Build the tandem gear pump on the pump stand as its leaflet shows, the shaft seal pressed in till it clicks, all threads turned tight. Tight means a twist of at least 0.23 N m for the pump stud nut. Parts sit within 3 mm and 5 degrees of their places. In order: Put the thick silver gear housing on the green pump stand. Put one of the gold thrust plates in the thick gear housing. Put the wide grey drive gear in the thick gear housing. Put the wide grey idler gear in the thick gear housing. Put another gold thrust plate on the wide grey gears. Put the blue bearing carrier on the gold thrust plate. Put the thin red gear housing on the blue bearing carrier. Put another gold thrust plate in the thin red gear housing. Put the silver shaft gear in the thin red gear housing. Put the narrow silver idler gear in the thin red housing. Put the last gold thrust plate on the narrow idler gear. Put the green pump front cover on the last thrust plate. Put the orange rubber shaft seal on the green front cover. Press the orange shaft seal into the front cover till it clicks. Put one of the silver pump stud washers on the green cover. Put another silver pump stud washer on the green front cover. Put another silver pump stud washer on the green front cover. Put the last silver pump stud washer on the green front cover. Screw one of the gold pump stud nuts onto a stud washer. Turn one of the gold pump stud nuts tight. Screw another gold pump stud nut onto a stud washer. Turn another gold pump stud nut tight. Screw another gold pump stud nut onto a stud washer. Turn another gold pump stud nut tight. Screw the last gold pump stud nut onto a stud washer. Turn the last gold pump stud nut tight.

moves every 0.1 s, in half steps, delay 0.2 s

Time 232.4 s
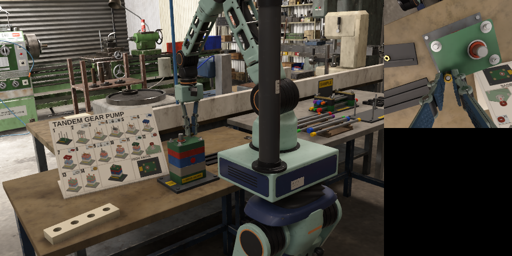C516 R493603607500600500408500462016e527476550

R500500502500616498500
R500500502500616498500e471506479
R500500502502618500500
R500500500502620500500
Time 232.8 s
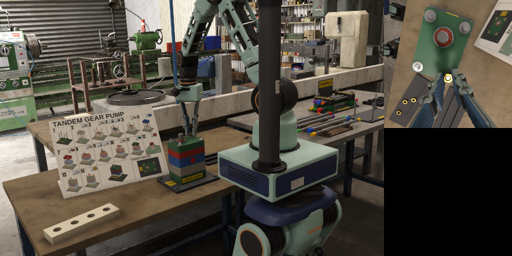C516 R492603607500600500412500548016e522477547

R500500500500616500500
R500500500500618500500
R500500500500618500500
R500500500500610500500
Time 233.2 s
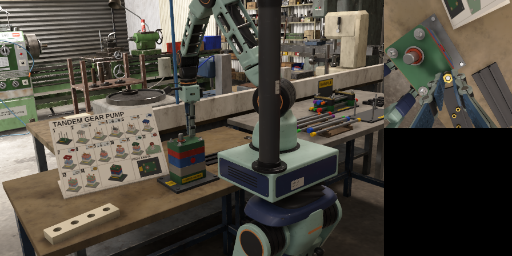C516 R492603607500600500482500598016e517478543

R500500500500570498500
R500500500500524498500
hold
hold
